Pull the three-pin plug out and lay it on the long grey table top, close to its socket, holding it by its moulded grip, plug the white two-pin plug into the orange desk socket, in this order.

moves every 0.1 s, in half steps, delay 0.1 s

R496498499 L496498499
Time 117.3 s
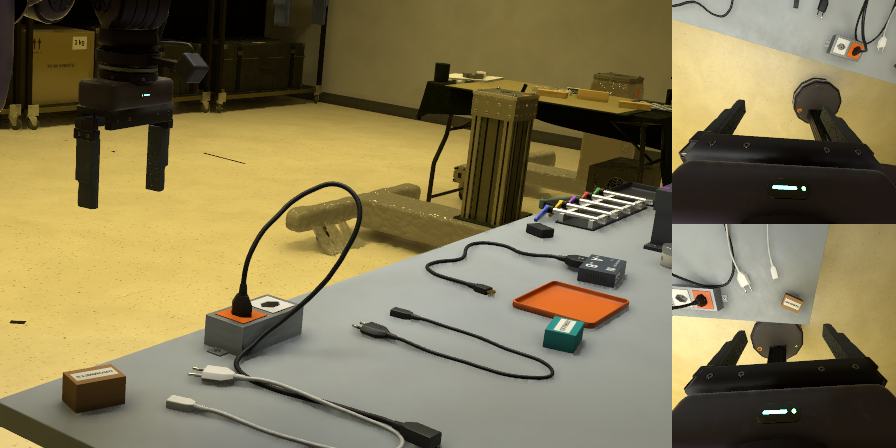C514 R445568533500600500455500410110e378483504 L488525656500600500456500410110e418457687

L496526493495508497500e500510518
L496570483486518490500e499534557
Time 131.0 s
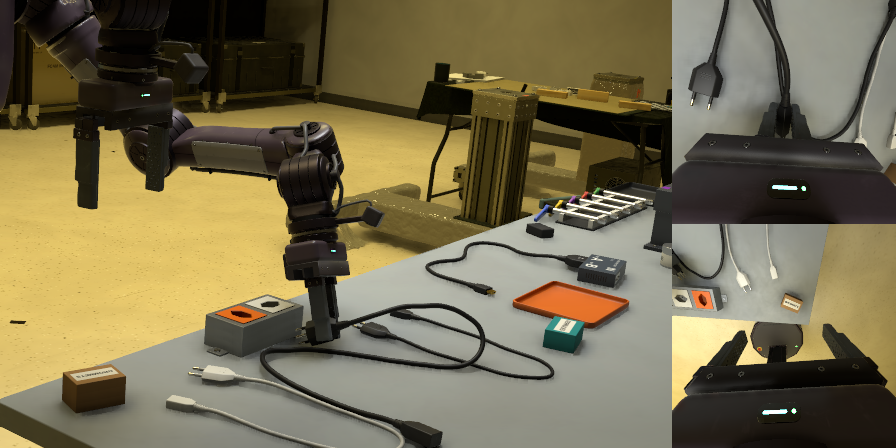C514 R445568533500600500455500410110e378483504 L508624584522592466460477411019e437574658

hold
hold
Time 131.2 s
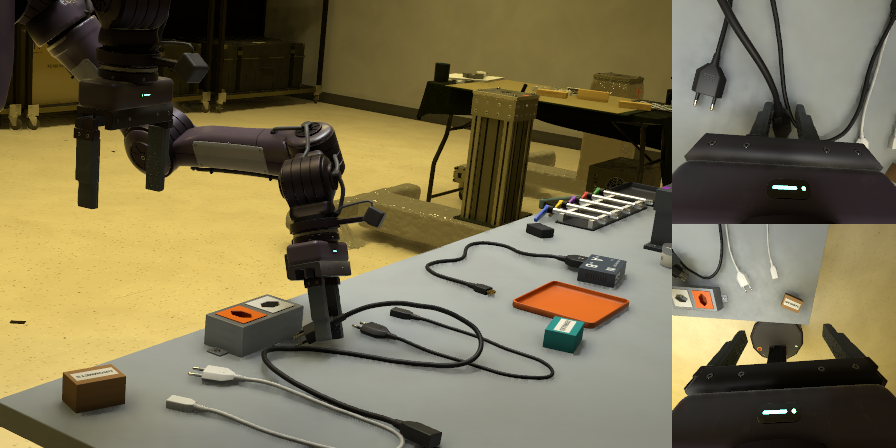C514 R445568533500600500455500410110e378483504 L508624584522592466460477411047e437574658

hold
hold
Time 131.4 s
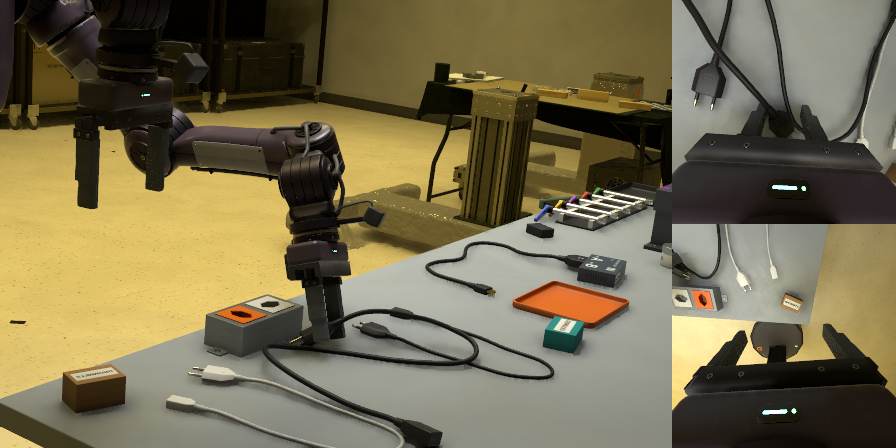C514 R445568533500600500455500410110e378483504 L508624584522592466460477411048e437574658

hold
hold
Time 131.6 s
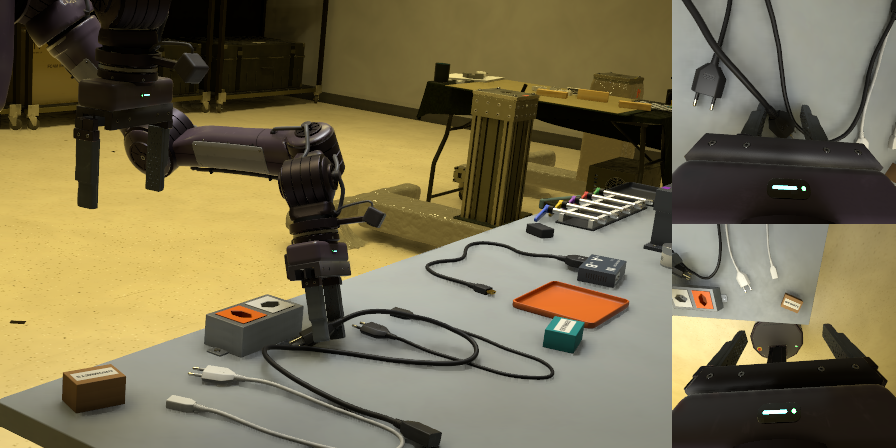C514 R445568533500600500455500410110e378483504 L508624584522592466460477411048e437574658

hold
L496496501
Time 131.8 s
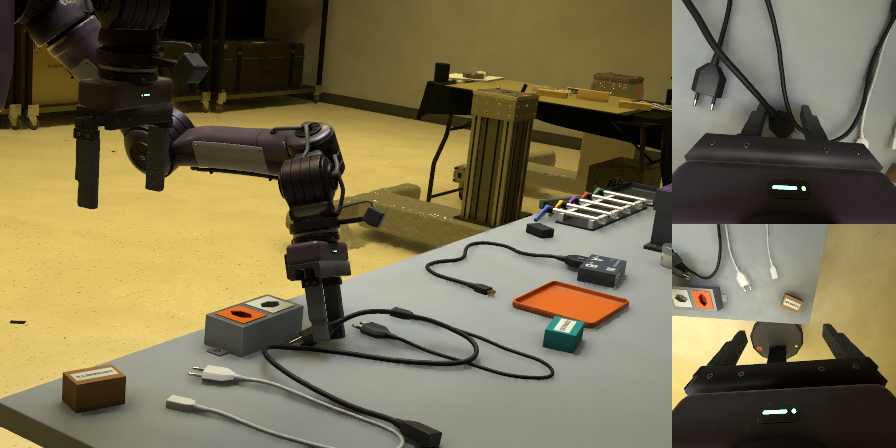C514 R445568533500600500455500410110e378483504 L508624584522592466460477411048e437574658

hold
hold
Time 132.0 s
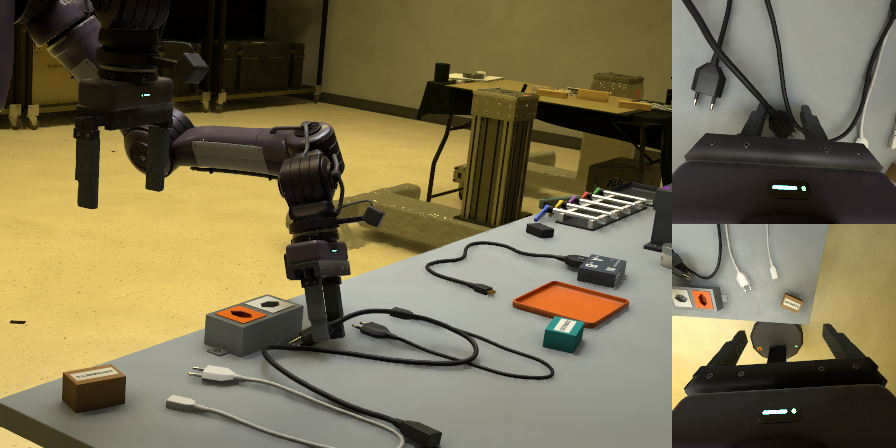C514 R445568533500600500455500410110e378483504 L508624584522592466460477411048e436574658

hold
R522530513500494500489 L491468512
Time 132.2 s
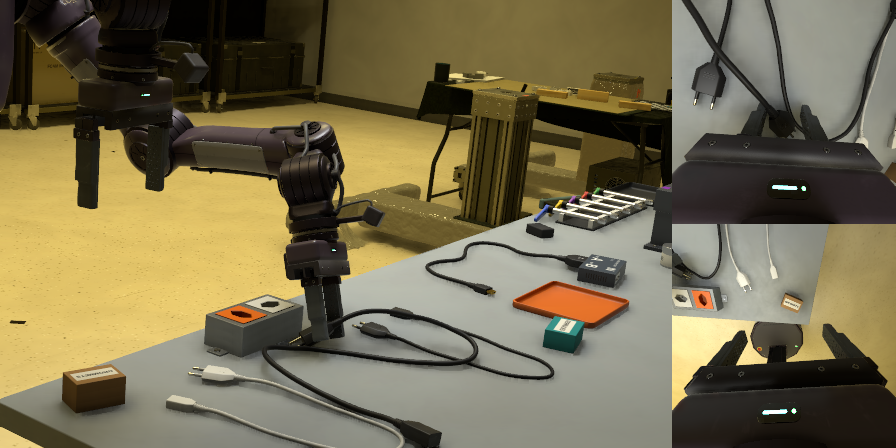C514 R445568533500600500455500410110e378483504 L508624584522592466460477411048e436574658

R547560528501488502477 L484438525
R556572534501486504500 L489432537500498500500e526474529
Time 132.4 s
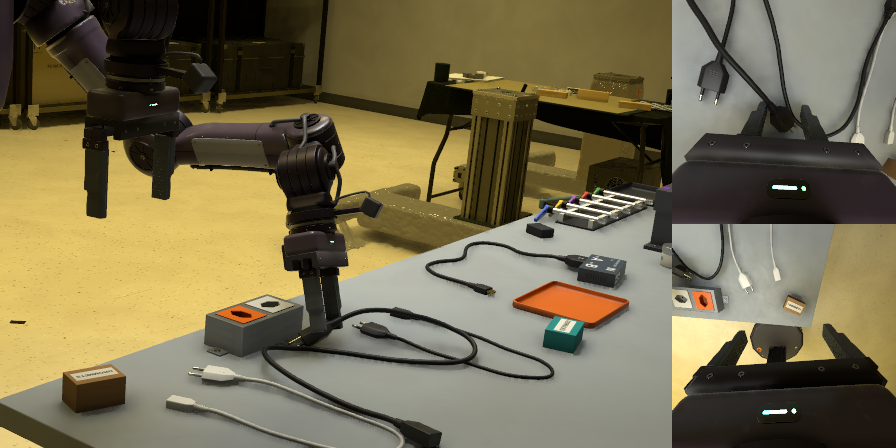C514 R450575536499600500460500409110e385486508 L506617587522591466460477411048e437574659

R555570536501486504466 L493438546501496502504e553436570
R553568535501486504500 L496450561503496505500e557416588
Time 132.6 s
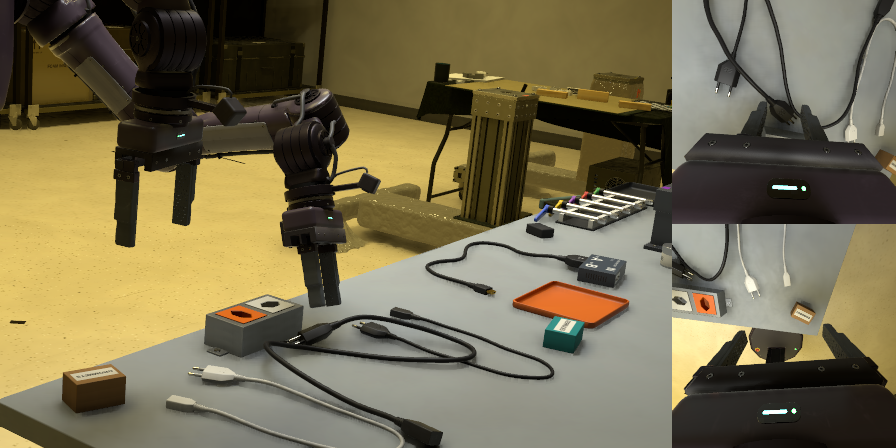C514 R457583540496600501464499407096e392491513 L506610591522592467461477411048e442568666

R554568533501484502469 L499460572505494505507e544416582
R554568531501484502500 L499464574507494506500e531422569
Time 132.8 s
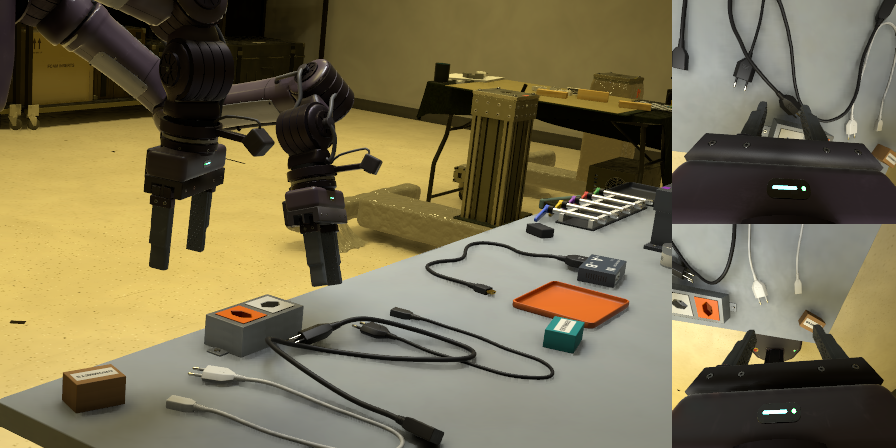C514 R463591544494600501470499405068e399496521 L506606599522593469463478410048e446559676

R552570531501486502490 L501464572506494508509e522426556
R547574528502488500500 L502464570504494507500e513432550
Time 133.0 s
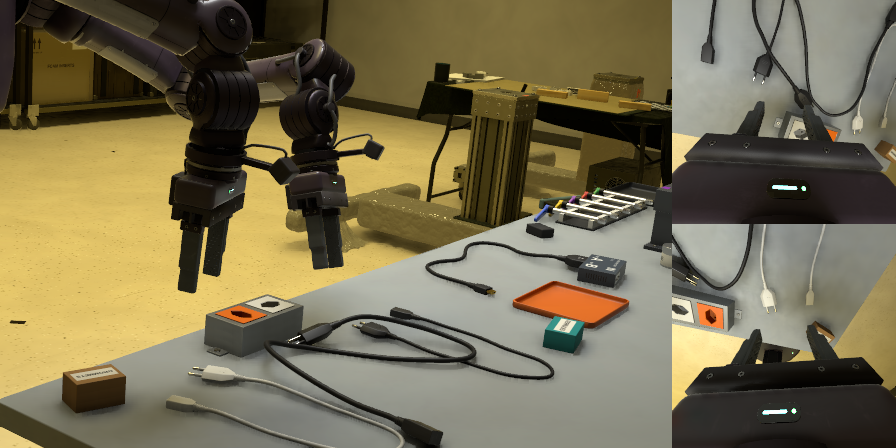C514 R470599547493600501476499403058e405503529 L507602607520594472466480408057e448551684

R538580521502490500495 L502464570505494505503e507436547
R525588514500492500500 L502464568505494505500e502438544
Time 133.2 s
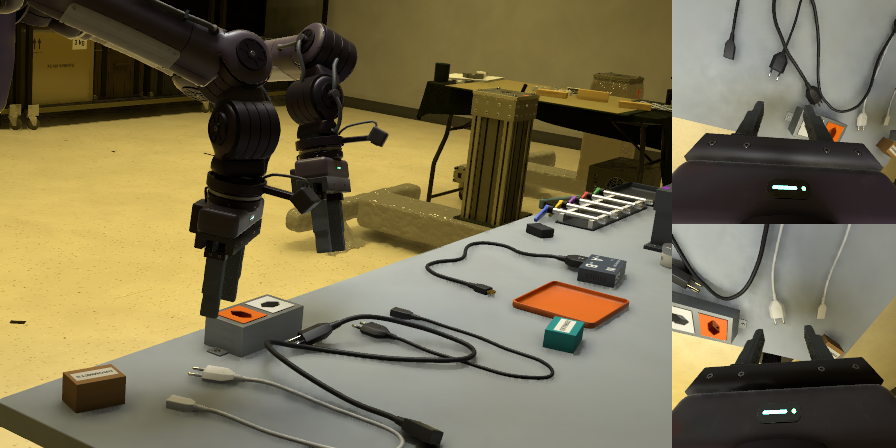C514 R475608550492600502479500402053e409511538 L507599615519595474469480407060e449544690

R514586510500494500500 L501466564505494505500e500444533
R505550503e507566547 L499478539e501468515
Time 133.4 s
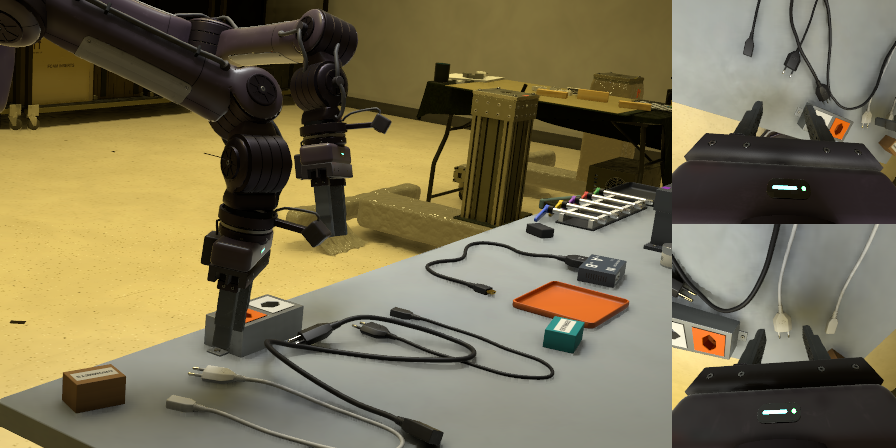C514 R477618551491600501482500402053e411520545 L508595623518595476471481406060e448537695

R500514500
L496498499
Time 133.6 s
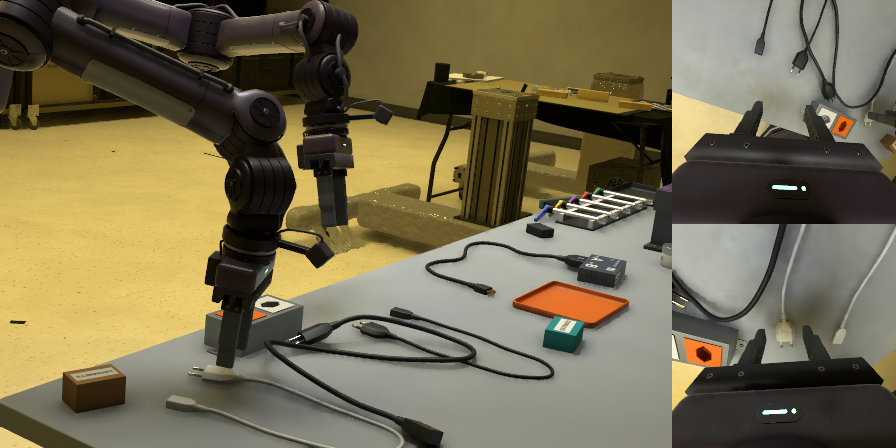C514 R478620551491600502482500402053e411523547 L508594624517596476472482406060e448536696

hold
hold
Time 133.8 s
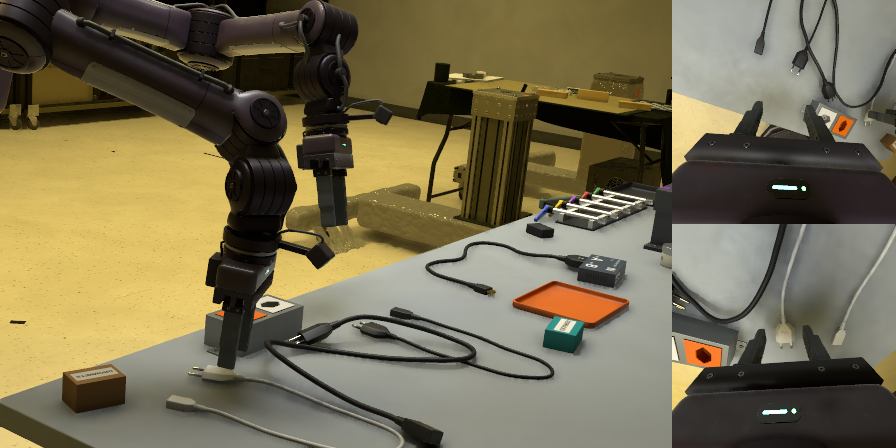C514 R478620551491600502482500402053e411523547 L508594624517596476472482406060e448536695

hold
R490496500
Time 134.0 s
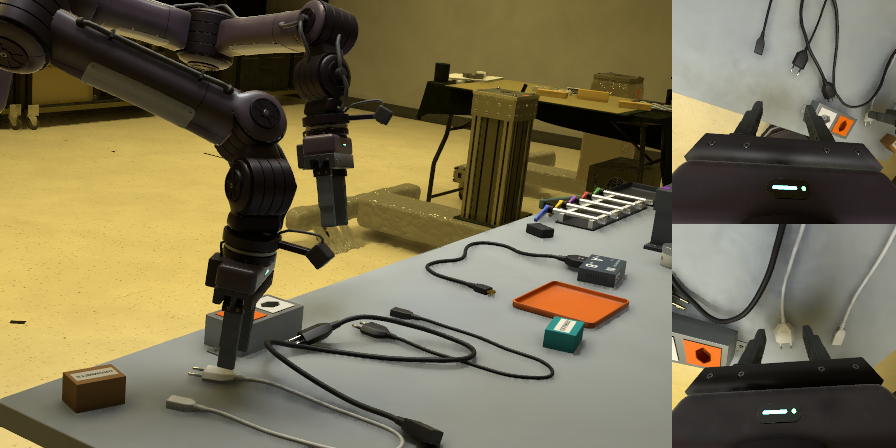C514 R478620551491600501482500402053e411523547 L508594624517596476472482406060e448536695

R486496499
R488496497
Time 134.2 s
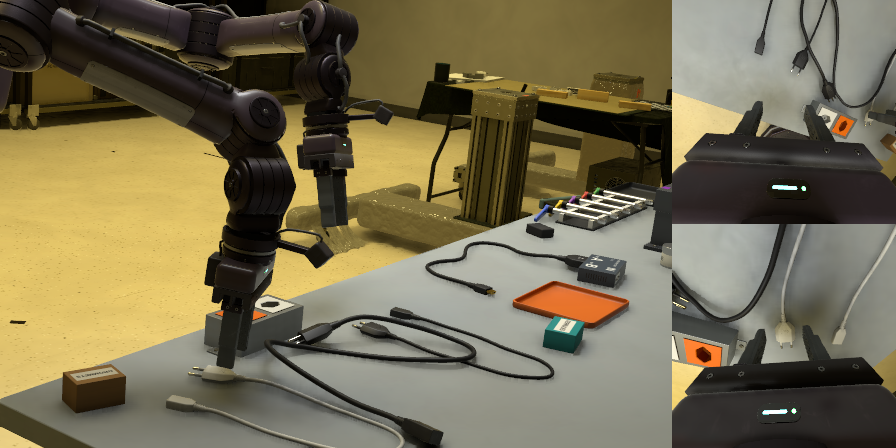C514 R477620551492600501482500402053e411522545 L508594624517596476472482406060e448536695

hold
hold
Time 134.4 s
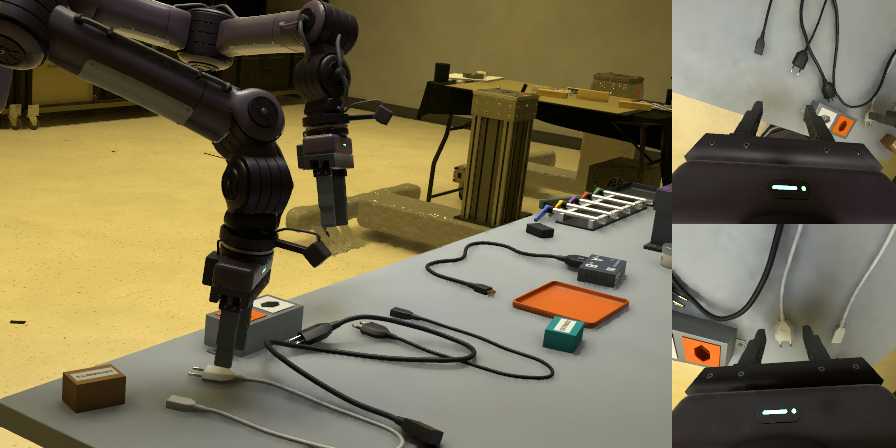C514 R477619551492600501482500402053e411522545 L508594624517596476472482406060e448536695

R494516501500498500493
R496534501500496500500
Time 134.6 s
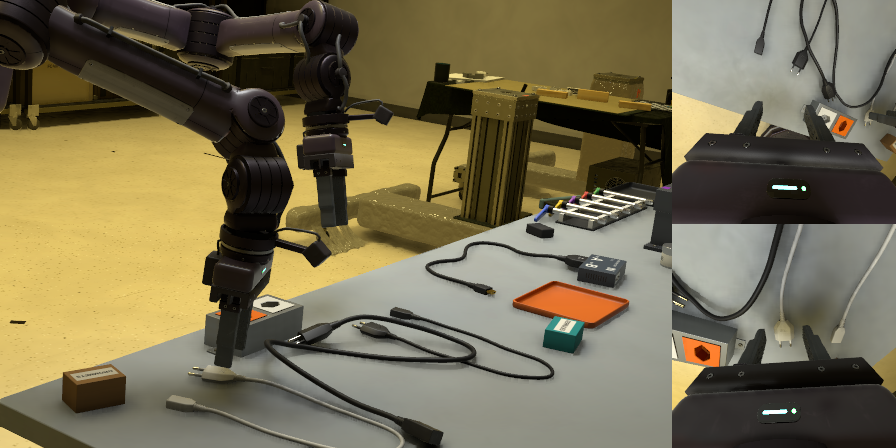C514 R477621551491600501483500402053e411523546 L508594624517596476472482406060e448536695

R496536501
R494526501
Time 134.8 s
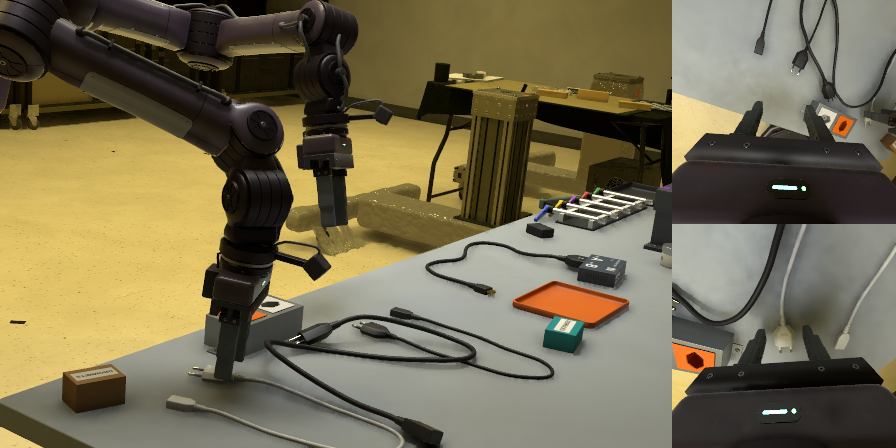C514 R477625551491600501484500401045e411527548 L508594624517596476472482406060e448536695

R494514501
hold
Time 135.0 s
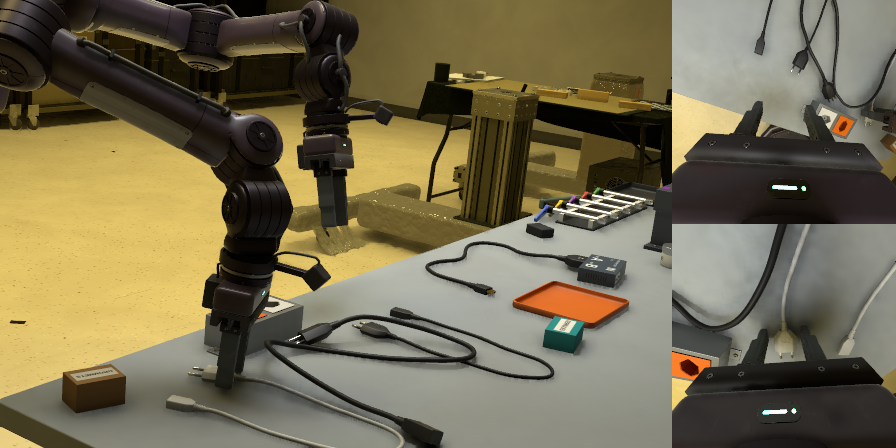C514 R477627552491600501484500401046e411529550 L508594624517596476472482406060e448536695

hold
R492498498500500500460
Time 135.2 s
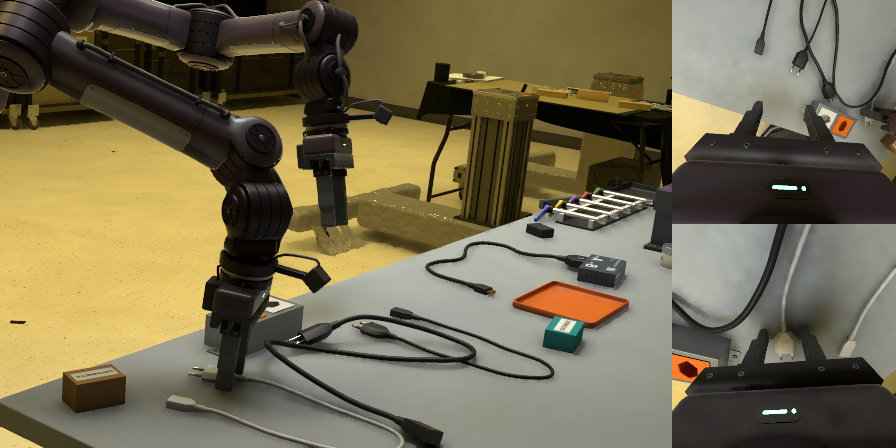C514 R477627552491600501484500401046e411529550 L508594624517596476472482406060e448536695

R492498498500500500460
R492496498500500500465
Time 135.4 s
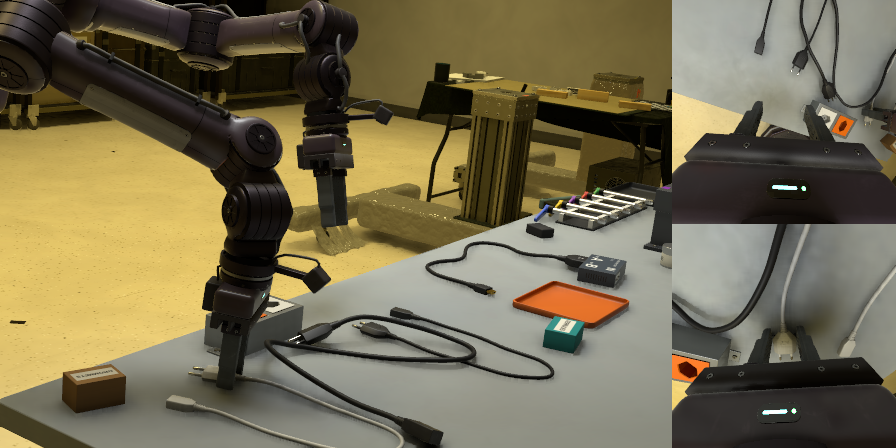C514 R477628552491600501484500401034e411529550 L508594624517596476472482406060e448536695

hold
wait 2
R491478502504494491500
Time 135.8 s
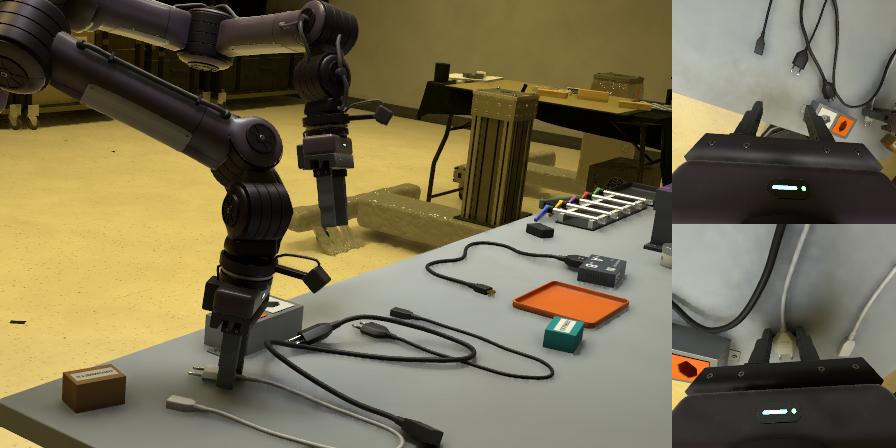C514 R477627551491600501484500401034e411529550 L508594624517596476472482406060e448536695

R494454509508486483500
R500442510509484480500
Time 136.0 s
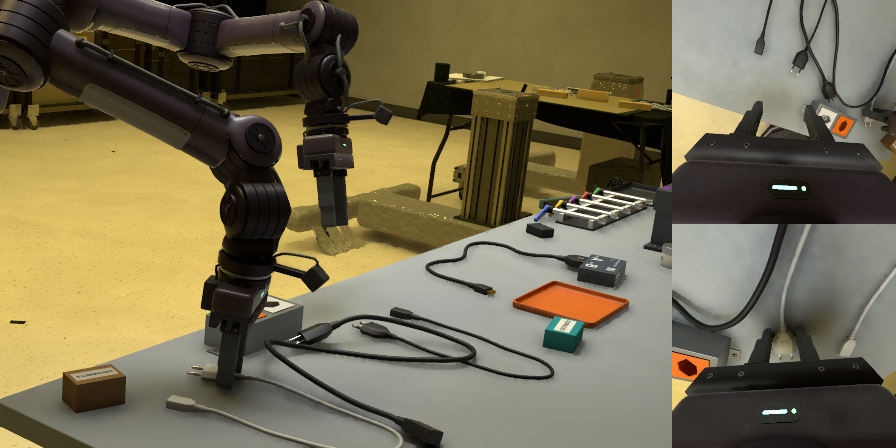C514 R477624552496600503487502401034e409523538 L508594625517596476472482406060e448536695

R499454520509482478500
R504462528512480474500
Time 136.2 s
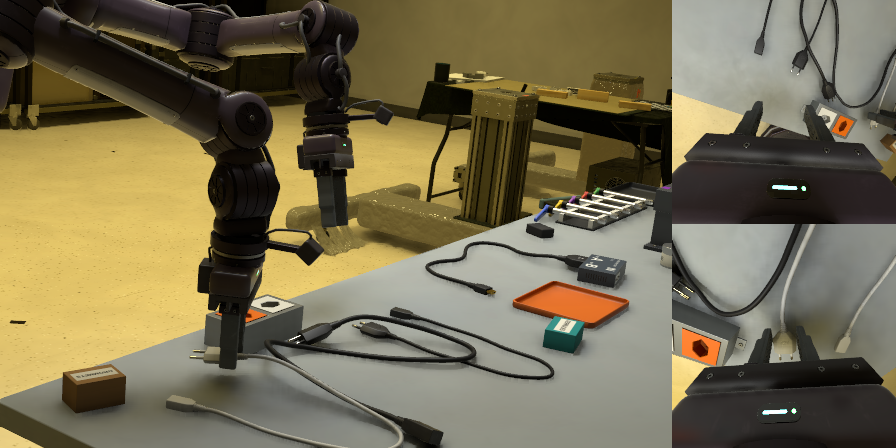C514 R477619553503600506494506400034e407518529 L508594624517596476472482406060e448536695

R505468532512480474500
R505470530510480474500
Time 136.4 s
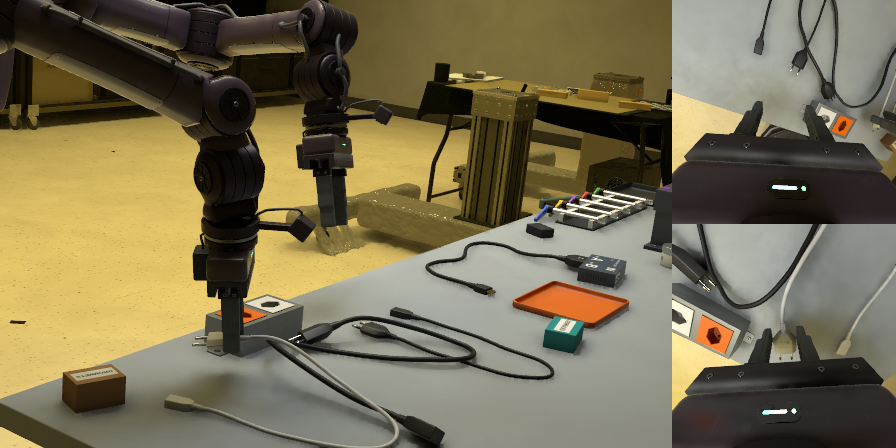C514 R478615557513599511503511401034e404515522 L508594624517596476472482406060e448536695

R505470530510478474500
R503472530512480474500
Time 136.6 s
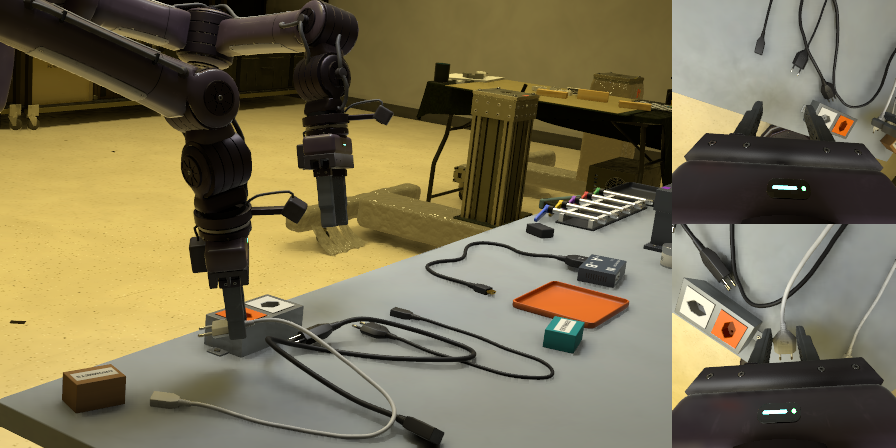C514 R479612561521596516512514402034e401514517 L508594624517596476472482406060e448536695

R503474530513480472500
R501476529513480472500
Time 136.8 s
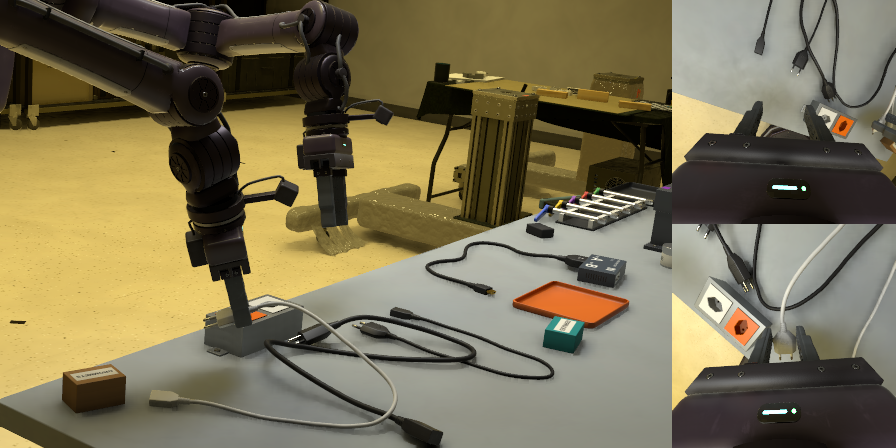C514 R479609564529593522521517404034e398514512 L508594624517596476472482406060e448536695

R501478529512480474500
R501482529510478474500
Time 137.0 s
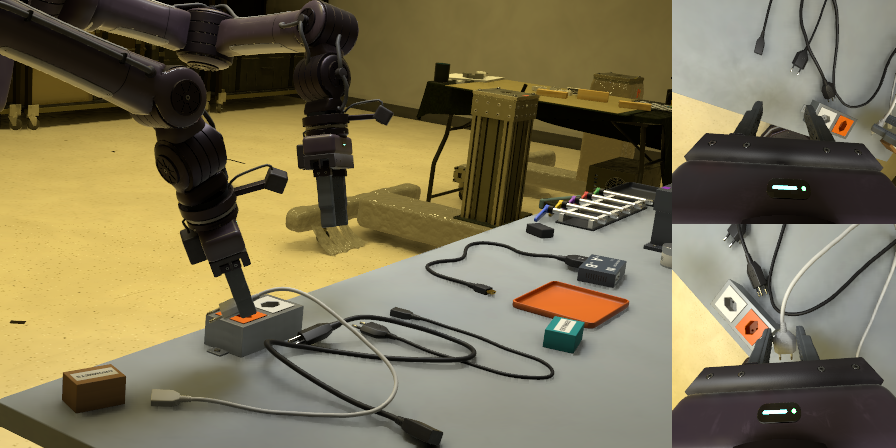C514 R480606567537588529531518407034e395515509 L508594624517596476472482406060e448536695

R501484529510480474500
R499486529512480474500
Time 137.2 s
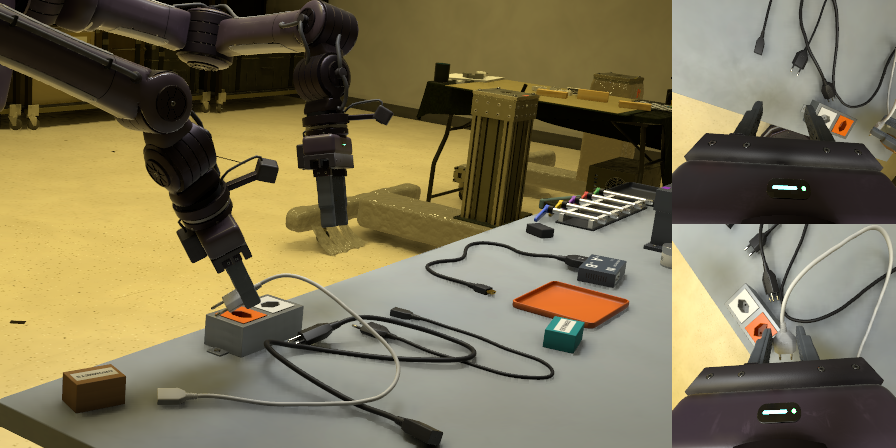C514 R480605571543583536540518410034e393516506 L508594624517596476472482406060e448536695

R500488527512480474500
R500490527510480474500
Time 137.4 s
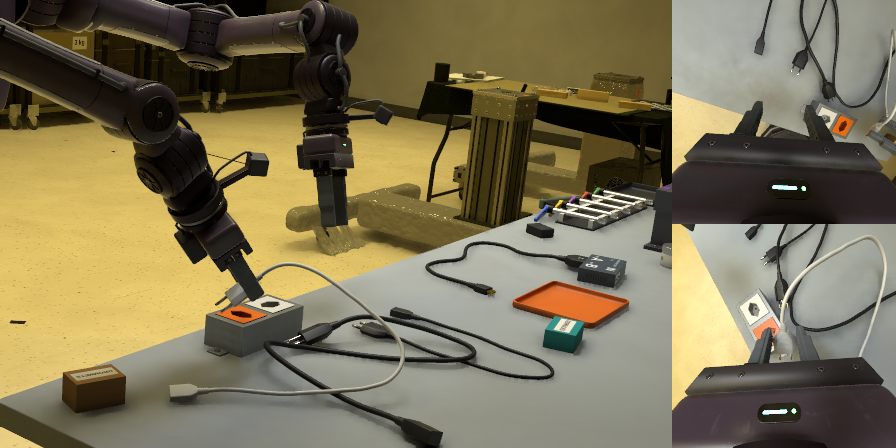C514 R481603574548577543549518414034e391519504 L508594624517596476472482406060e448536695

R499490529511480472500
R497490528513480472500
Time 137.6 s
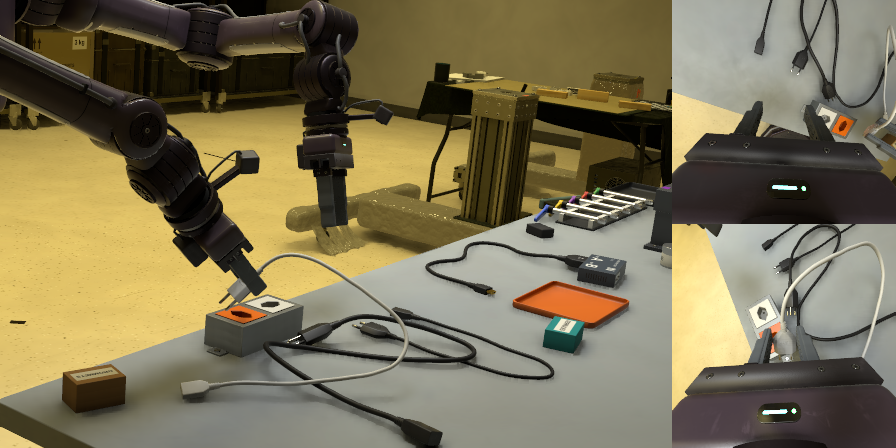C514 R481602577551570550557515419034e389521502 L508594624517596476472482406060e448536695

R497492528512480474500
R497492528510480474500
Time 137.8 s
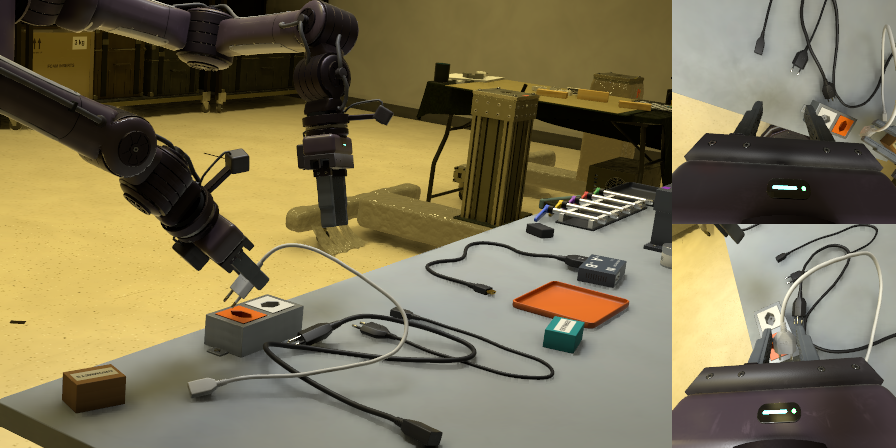C514 R481602580554562557564513425034e388525501 L508594624517596476472482406060e448536695

R495494528510480474500
R494500523510478474500
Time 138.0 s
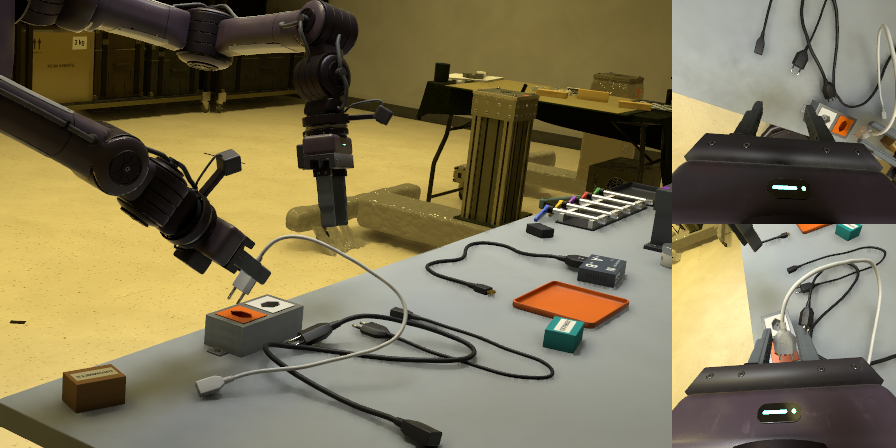C514 R481601584555554563571509431034e387528501 L508594624517596476472482406060e448536695

R492512517512478474500e504536511
R491516510511484478500
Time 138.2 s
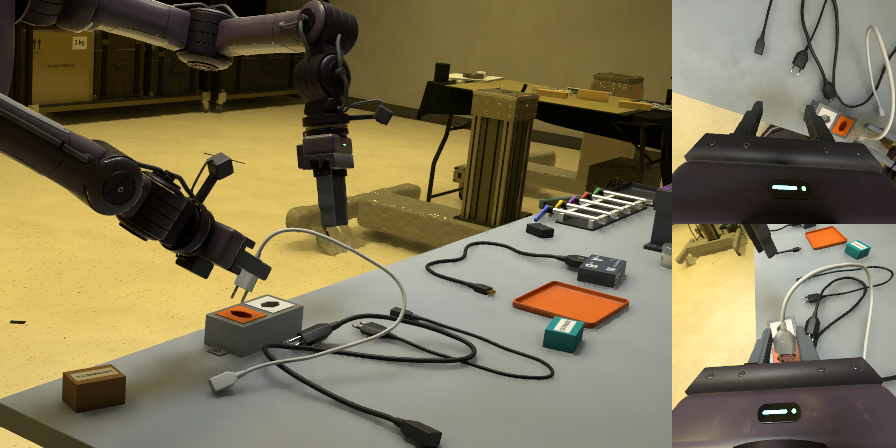C514 R481601586554546570578504437034e387531502 L508594624517596476472482406060e448536695

R493508503505492487500
hold
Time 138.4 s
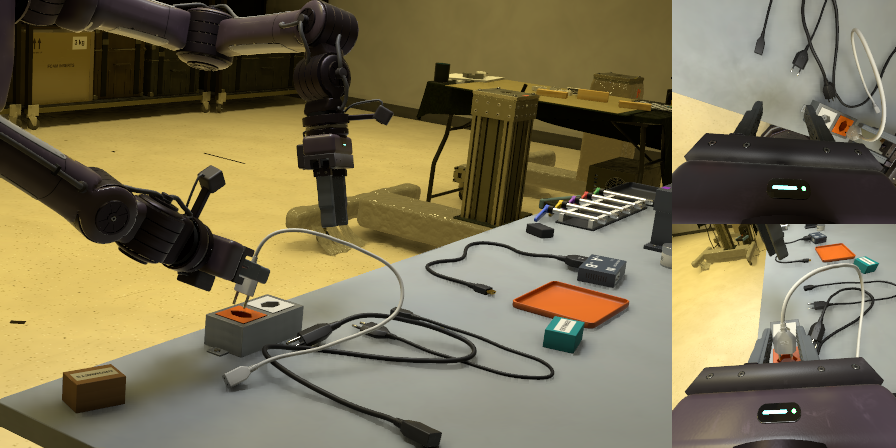C514 R480604587554539575581501442034e387534502 L508594624517596476472482406060e448536695

R498498500
hold
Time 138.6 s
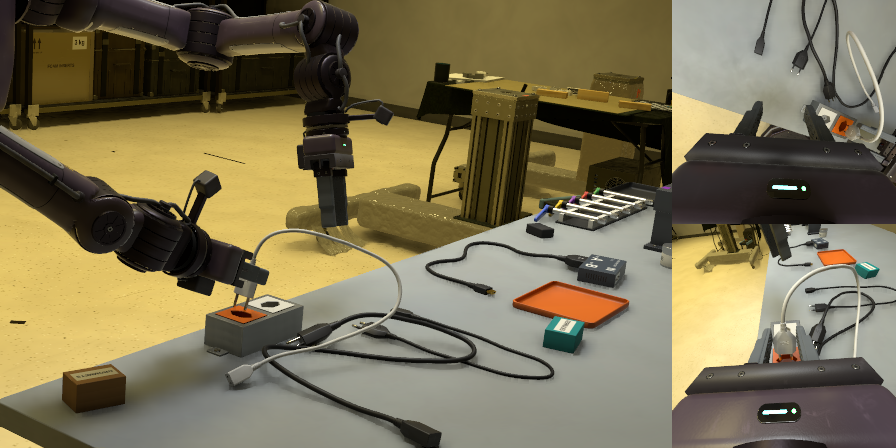C514 R480604587554539575581500442034e387534502 L508594624517596476472482406060e448536695

hold
R498500500
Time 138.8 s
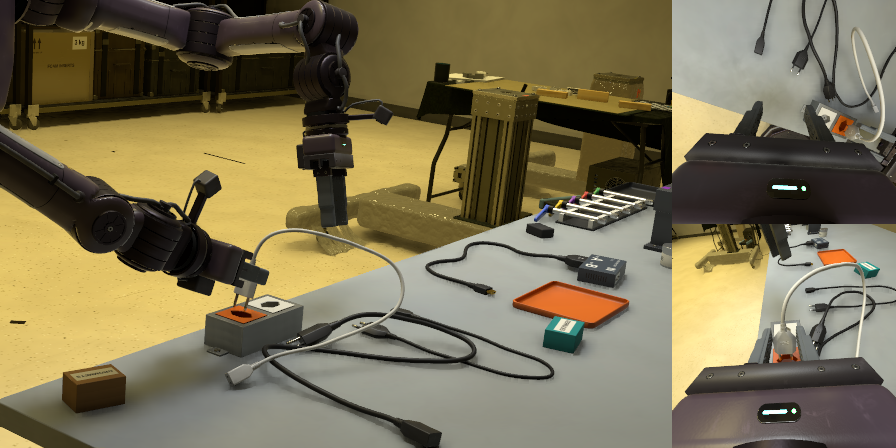C514 R480604587554539575581500442034e387534502 L508594624517596476472482406060e448536695

R498508500
R498516500
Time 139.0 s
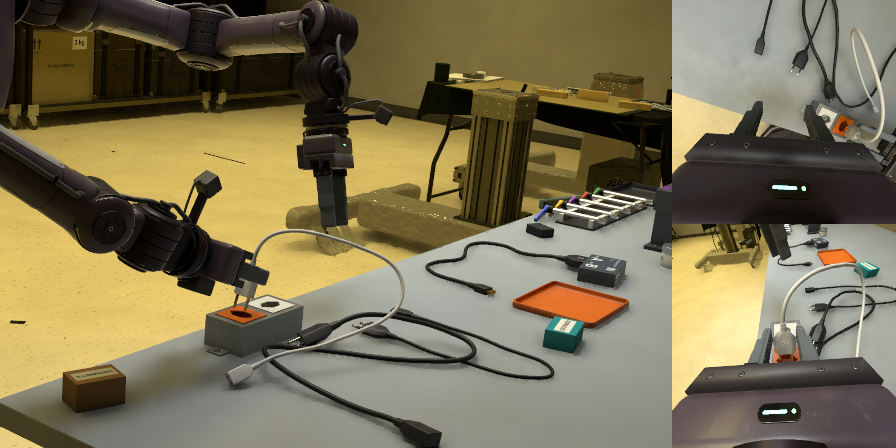C514 R480604587554539575581500442034e387535503 L508594624517596476472482406060e448536695

R499518498
R497516495
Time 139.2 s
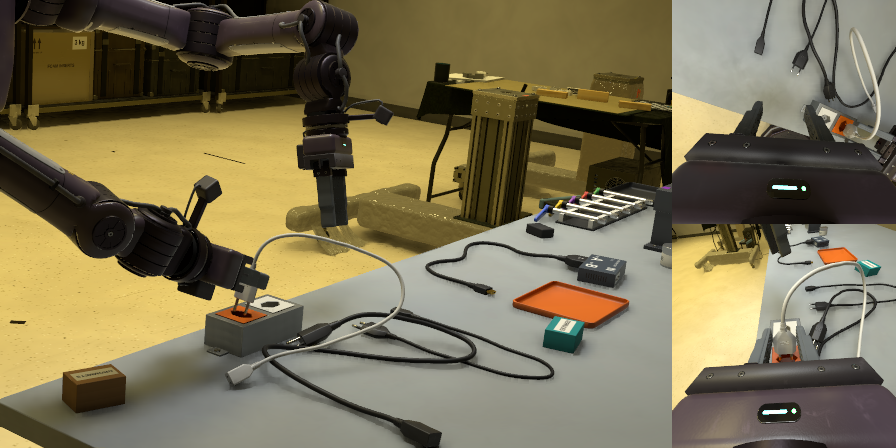C514 R480606587554539575581500442034e387536503 L508594624517596476472482406060e448536695

R492508492
R486500489
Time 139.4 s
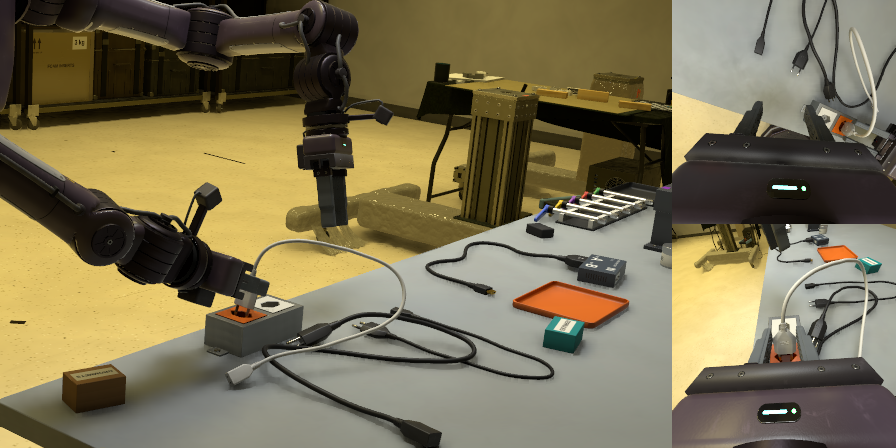C514 R480608587554539575581500442034e387537503 L508594624517596476472482406060e448536695

R485496484
R483498484
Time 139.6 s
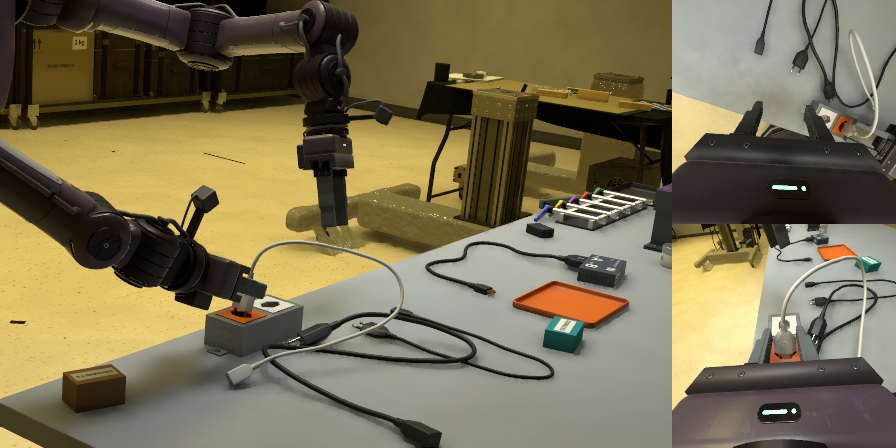C514 R479608585554539575581500442034e386537502 L508594624517596476472482406060e448536695

R488498489500498500500
hold
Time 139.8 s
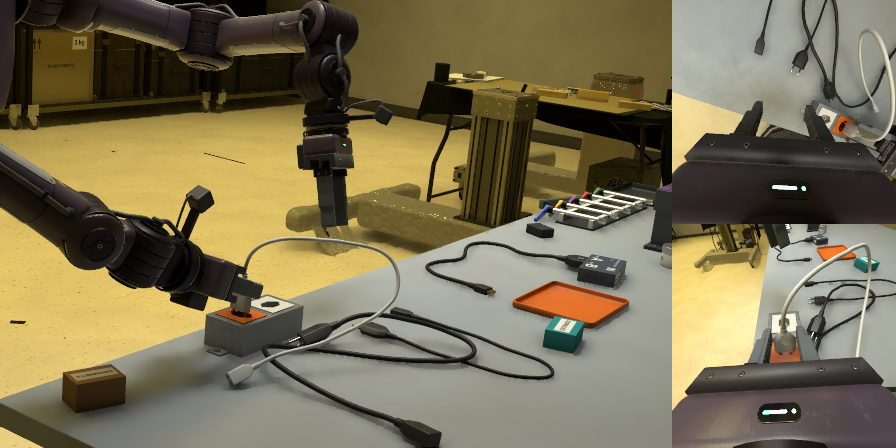C514 R478608584554539575581500442034e385536501 L508594624517596476472482406060e448536695

R501500504
R504500509
